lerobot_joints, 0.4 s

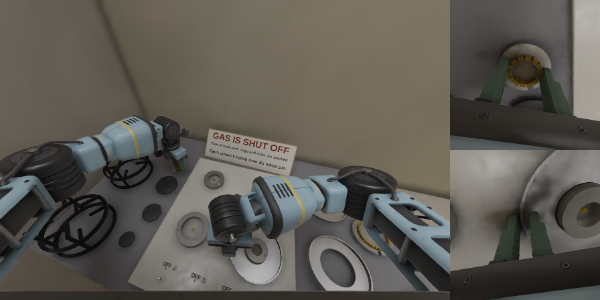R joints 89 15 -97 118 -113 94 -71, 306 -20 22, 1 -8 -100, -8 -99 8, 14. L joints 100 23 -95 57 86 -77 -7, 621 208 25, 0 0 -100, -67 -74 0, 40. Torso joints 453. Base. Head 0 44. Camera 168 0 553, 73 0 -69, 0 -100 0
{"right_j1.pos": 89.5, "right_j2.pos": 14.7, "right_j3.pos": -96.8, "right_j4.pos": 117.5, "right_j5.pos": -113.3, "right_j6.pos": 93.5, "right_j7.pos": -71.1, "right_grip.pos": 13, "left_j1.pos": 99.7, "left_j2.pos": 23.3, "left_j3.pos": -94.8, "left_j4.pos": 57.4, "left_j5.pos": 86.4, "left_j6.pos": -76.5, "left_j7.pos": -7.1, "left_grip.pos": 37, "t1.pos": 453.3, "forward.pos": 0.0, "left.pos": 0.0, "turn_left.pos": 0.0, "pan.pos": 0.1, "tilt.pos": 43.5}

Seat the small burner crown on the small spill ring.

{"right_j1.pos": 90.6, "right_j2.pos": 16.1, "right_j3.pos": -95.0, "right_j4.pos": 120.0, "right_j5.pos": -111.4, "right_j6.pos": 95.3, "right_j7.pos": -67.7, "right_grip.pos": 19, "left_j1.pos": 101.4, "left_j2.pos": 25.0, "left_j3.pos": -94.2, "left_j4.pos": 63.3, "left_j5.pos": 86.1, "left_j6.pos": -78.6, "left_j7.pos": -0.1, "left_grip.pos": 24, "t1.pos": 453.3, "forward.pos": 0.0, "left.pos": 0.0, "turn_left.pos": 0.0, "pan.pos": 0.1, "tilt.pos": 43.5}
